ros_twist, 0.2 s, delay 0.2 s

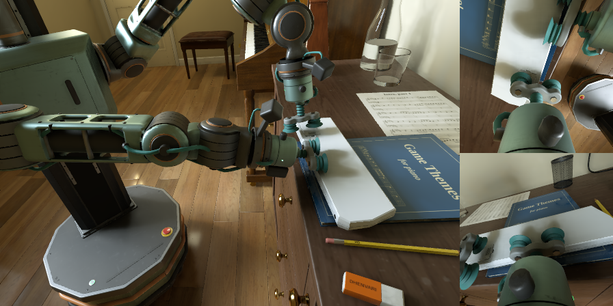R 723 310 505, 63 74 -24, 76 -65 -1, 40. L 637 362 507, 24 -3 -97, -61 -78 -12, 40. Camera 894 -29 782, -64 49 -59, 65 75 -8

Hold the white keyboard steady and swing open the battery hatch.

right_twist: {linear: {x: 0.000, y: 0.000, z: 0.000}, angular: {x: 0.00, y: 0.00, z: 0.00}}
right_gripper: {position: 0.040}
left_twist: {linear: {x: 0.008, y: 0.006, z: -0.018}, angular: {x: 0.02, y: 0.52, z: -0.04}}
left_gripper: {position: 0.040}
